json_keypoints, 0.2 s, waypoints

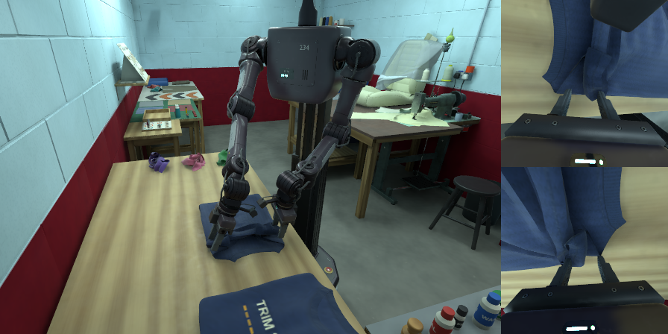R 612 -32 841, 31 -26 -91, 63 77 -1, 49. L 429 115 842, -9 -19 -98, -63 -75 21, 49. Base. Camera 1155 490 1463, -75 -51 -42, -56 83 0
{"right": {"points": [574.4, -0.7, 950.3, 589.6, -59.1, 840.9, 633.5, -5.6, 840.4]}, "left": {"points": [439.0, 138.2, 959.7, 406.8, 88.8, 849.5, 450.4, 140.9, 835.3]}, "base": [0.0, 0.0, 0.000]}

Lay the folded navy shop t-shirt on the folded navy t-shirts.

{"right": {"points": [573.8, 0.1, 952.3, 589.6, -58.2, 843.0, 633.4, -4.7, 842.7]}, "left": {"points": [440.3, 138.4, 960.8, 407.8, 89.1, 850.8, 451.4, 141.2, 836.5]}, "base": [-0.5, -0.5, 0.000]}
